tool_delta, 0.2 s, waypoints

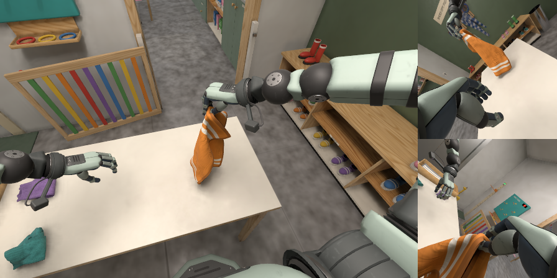R -3 363 378, -36 92 17, -83 -40 39, 0, tips 14 33 106, 18 43 106, 2 41 105, -11 38 102. L -309 508 260, 13 99 11, -82 17 -55, 40, tips 13 -13 105, 18 -65 105, 3 -66 105, -11 -66 102. Base. Head -15 52. Camera 693, 0 79 61, 100 0 0

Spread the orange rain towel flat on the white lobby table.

R515514483501507486500t503534482i497479490m502492495r500500500 L500500500500500500499t500500500i500500500m500499500r500500500 B500500500
